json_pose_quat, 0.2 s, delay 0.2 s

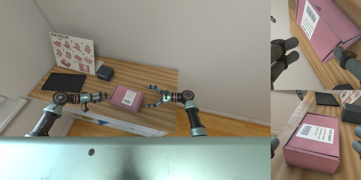R 427 -85 160, 17 95 -25, 98 -13 16, 110, tips 0 -64 146, 12 63 146, -12 63 147. L 412 208 157, 29 -78 -56, -1 58 -81, 50, tips 0 34 146, 12 -33 147, -12 -33 147. Base. Head 0 60. Camera 119 1 770, 50 0 -86, 0 -100 0
{"right": {"position": [0.427, -0.085, 0.160], "rotation": [0.352, -0.564, -0.556, -0.499], "gripper": 0.110, "thumb": [0.000, -0.064, 0.146], "index": [0.012, 0.063, 0.146], "middle": [-0.012, 0.063, 0.147]}, "left": {"position": [0.412, 0.208, 0.157], "rotation": [0.129, -0.071, 0.879, -0.453], "gripper": 0.050, "thumb": [0.000, 0.034, 0.146], "index": [0.012, -0.033, 0.147], "middle": [-0.012, -0.033, 0.147]}, "base": [0.000, 0.000, 0.000], "head": [0.001, 1.042]}

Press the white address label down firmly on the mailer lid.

{"right": {"position": [0.421, -0.100, 0.168], "rotation": [0.354, -0.562, -0.555, -0.501], "thumb": [0.000, -0.064, 0.145], "middle": [-0.012, 0.062, 0.146]}}
